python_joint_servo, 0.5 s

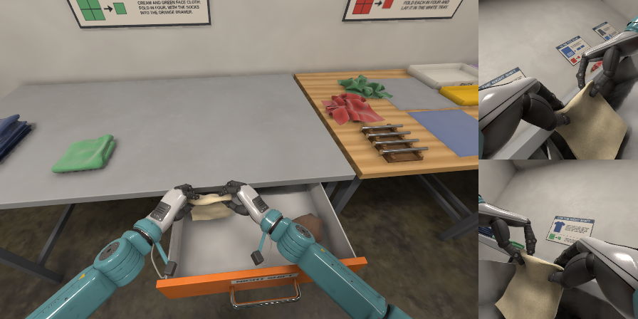R joints 13 18 -36 97 -32 4 69, 505 0 809, 51 67 -54, 62 16 77, 5, tips 16 37 124, 21 57 126, 5 57 126. L joints 14 35 -40 112 -30 -15 61, 506 87 817, 61 -39 -69, -59 35 -73, 4, tips 17 -33 125, 21 -52 126, 4 -51 127. Torso joints 251. Base. Head -6 46. Camera 172 -8 1306, 69 -7 -72, -10 -99 0
right.servo_j([0.235, 0.313, -0.628, 1.701, -0.566, 0.064, 1.197])
right.gripper.move(0.005)
right.move_thumb(0.016, 0.037, 0.124)
right.move_index(0.021, 0.057, 0.126)
right.move_middle(0.005, 0.057, 0.126)
left.servo_j([0.249, 0.609, -0.693, 1.957, -0.527, -0.262, 1.064])
left.gripper.move(0.004)
left.move_thumb(0.017, -0.033, 0.125)
left.move_index(0.021, -0.052, 0.126)
left.move_middle(0.004, -0.051, 0.127)
torso.move(0.251)
base.move(0.000, 0.000, 0.000)
head.move(-0.101, 0.799)

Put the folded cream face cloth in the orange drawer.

right.servo_j([0.233, 0.311, -0.625, 1.701, -0.566, 0.067, 1.196])
right.gripper.move(0.000)
right.move_thumb(0.020, 0.077, 0.102)
right.move_index(0.019, 0.030, 0.112)
right.move_middle(0.005, 0.043, 0.118)
left.servo_j([0.248, 0.610, -0.691, 1.957, -0.528, -0.259, 1.065])
left.gripper.move(0.000)
left.move_thumb(0.021, -0.077, 0.103)
left.move_index(0.018, -0.024, 0.111)
left.move_middle(0.005, -0.035, 0.118)
head.move(-0.102, 0.801)
